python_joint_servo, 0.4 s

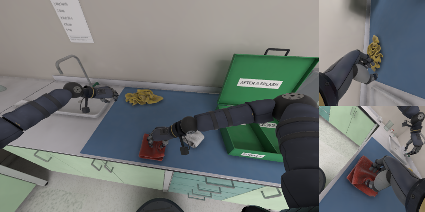R joints 89 42 -118 121 68 -20 8, 399 -21 946, 3 17 -99, 20 97 17, 36, tips 15 22 124, 21 73 125, 4 73 125, -13 70 121, -28 73 110. L joints 75 50 -77 79 99 -41 -64, 689 248 1035, 50 6 -86, -28 95 -10, 26, tips 15 -26 125, 21 -67 125, 4 -67 125, -12 -68 121, -28 -70 109. Torso joints 760. Base. Head -6 43. Camera 133 -8 1477, 73 -7 -68, -10 -100 0
right.servo_j([1.562, 0.739, -2.052, 2.103, 1.187, -0.345, 0.146])
right.gripper.move(0.036)
right.move_thumb(0.015, 0.022, 0.124)
right.move_index(0.021, 0.073, 0.125)
right.move_middle(0.004, 0.073, 0.125)
right.move_ring(-0.013, 0.070, 0.121)
right.move_little(-0.028, 0.073, 0.110)
left.servo_j([1.312, 0.878, -1.349, 1.375, 1.726, -0.710, -1.109])
left.gripper.move(0.026)
left.move_thumb(0.015, -0.026, 0.125)
left.move_index(0.021, -0.067, 0.125)
left.move_middle(0.004, -0.067, 0.125)
left.move_ring(-0.012, -0.068, 0.121)
left.move_little(-0.028, -0.070, 0.109)
torso.move(0.760)
base.move(0.000, 0.000, 0.000)
head.move(-0.099, 0.750)

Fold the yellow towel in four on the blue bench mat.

right.servo_j([1.567, 0.739, -2.052, 2.106, 1.194, -0.346, 0.144])
right.gripper.move(0.041)
right.move_thumb(0.015, 0.019, 0.124)
right.move_index(0.021, 0.074, 0.125)
right.move_middle(0.004, 0.075, 0.125)
right.move_ring(-0.013, 0.075, 0.122)
right.move_little(-0.027, 0.078, 0.109)
left.move_thumb(0.015, -0.027, 0.124)
left.move_index(0.021, -0.067, 0.124)
left.move_ring(-0.012, -0.069, 0.121)
left.move_little(-0.028, -0.071, 0.109)
